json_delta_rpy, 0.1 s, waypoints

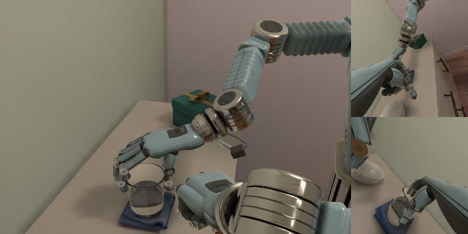R 489 399 84, 14 10 -98, 78 60 17, 82, tips 16 39 129, 25 137 127, 6 137 128, -12 131 123, -28 133 106. L 313 479 122, 0 0 -100, -71 71 0, 15, tips 17 -61 127, 17 -116 127, 7 -71 82, -9 -63 72, -21 -60 63. Camera 204 830 513, 40 -79 -46, -89 -45 0

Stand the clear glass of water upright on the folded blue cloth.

{"right": {"position": {"x": -0.6, "y": 0.2, "z": 0.1}, "rotation": {"roll": 0.0, "pitch": 0.1, "yaw": 0.0}, "grip": 0.62, "thumb": {"thumb_x": -1.0, "thumb_y": 9.6, "thumb_z": 1.0}, "index": {"index_x": -1.0, "index_y": -12.5, "index_z": 1.0}, "middle": {"middle_x": 0.1, "middle_y": -6.8, "middle_z": -0.2}, "ring": {"ring_x": 1.0, "ring_y": -3.0, "ring_z": 0.0}, "little": {"little_x": 0.0, "little_y": 0.0, "little_z": -0.1}}, "left": {"position": {"x": -1.2, "y": 0.2, "z": -0.1}, "grip": 0.12, "thumb": {"thumb_x": -0.8, "thumb_y": -1.5, "thumb_z": -0.3}, "index": {"index_x": 0.0, "index_y": -0.1, "index_z": -0.1}, "middle": {"middle_x": -0.1, "middle_y": 2.0, "middle_z": -2.0}, "ring": {"ring_x": 0.1, "ring_y": -0.3, "ring_z": -0.9}, "little": {"little_x": 0.2, "little_y": 0.3, "little_z": 0.1}}}
